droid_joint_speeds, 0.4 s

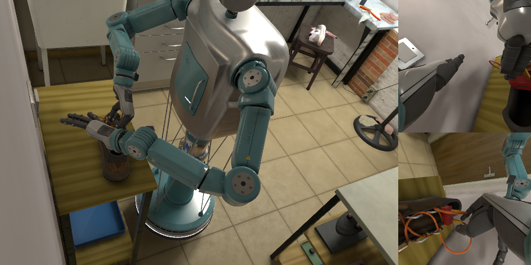R joints 61 18 -74 111 47 -60 -29, 417 78 186, 55 10 -83, -24 97 -4, 6, tips 15 31 124, 15 62 126, 6 43 74. L joints 51 57 -59 112 67 -33 5, 493 147 207, 22 -32 -92, -66 65 -39, 28, tips 58 -103 75, 26 -143 97, 4 -149 107. Torso joints 407. Base. Camera 604 781 1010, -42 -54 -73, -89 38 23

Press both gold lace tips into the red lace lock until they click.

[0.09, 0.02, 0.07, 0.19, 0.06, -0.18, 0.12, 0.71, 0.000, -0.037, 0.000, 0.000, 0.037, 0.000, 0.000, 0.000, 0.000, 0.01, -0.20, -0.03, 0.05, -0.38, -0.40, 0.48, 0.69, 0.000, -0.001, 0.000, 0.000, 0.000, 0.000, 0.000, -0.005, -0.006, 0.000, 0.000, 0.000, 0.000]
